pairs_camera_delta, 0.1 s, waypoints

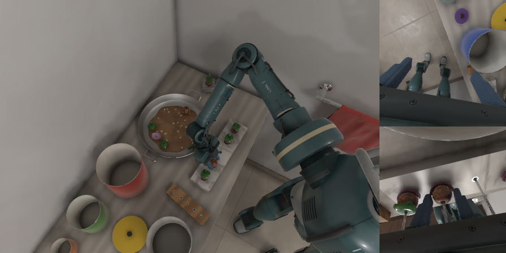R 98 147 1080, 35 61 71, 54 -75 38, 40. L 22 422 661, 0 46 89, -42 -81 41, 110. Base. Camera 1083, 1 -46 -89

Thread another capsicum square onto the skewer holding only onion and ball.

R: position x=+0 y=-1 z=-2 rotation rx=-0.6 ry=+0.4 rz=+0.5 grip=-1 | L: position x=+0 y=+0 z=+1 | base forward=+0 left=+0 turn_left=+0.0
